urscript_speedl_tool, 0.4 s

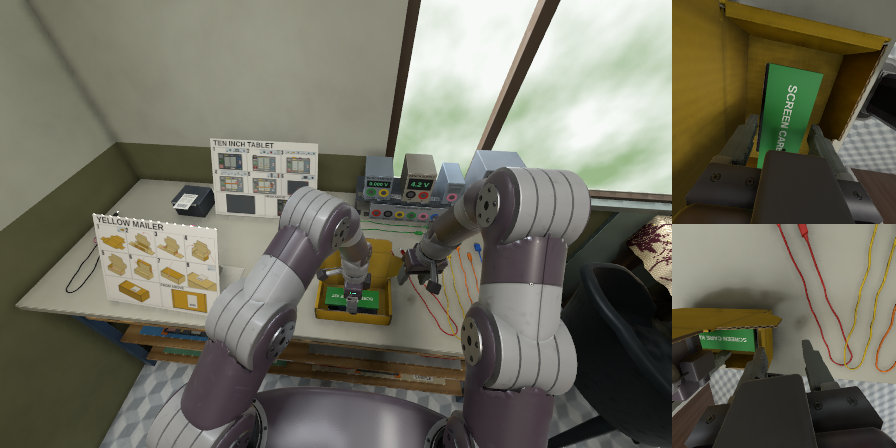R 210 654 417, -12 99 11, 99 11 9, 50. L 50 747 413, 0 100 0, -10 0 -99, 72. Base. Camera 790, 0 72 69, 100 0 0

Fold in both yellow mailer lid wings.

speedl(in_tool([0.038, 0.030, -0.035, 0.10, -0.05, -1.12]), a=5) # right
rq_move(119) # right
speedl(in_tool([-0.003, 0.012, -0.111, -0.01, 0.00, -0.02]), a=5) # left
rq_move(60) # left
set_base([0.000, 0.000, 0.000])
